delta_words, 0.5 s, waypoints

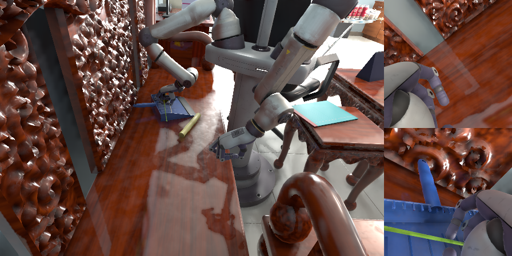R -133 657 1187, -15 99 -1, -94 -14 30, 0, tips 17 36 113, 24 63 114, 5 32 83, -11 28 73. L 151 540 597, 0 100 0, 100 0 3, 9, tips 17 -29 113, 25 -73 114, 6 -36 99, -11 -31 88. Camera 679, 3 57 82, 100 -5 0

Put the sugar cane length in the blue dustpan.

R left 8 up 48 near 4 open 4t500495499i501506500m500505514r500502514 L right 0 open 1t500501500i500500500m500500500r500500500
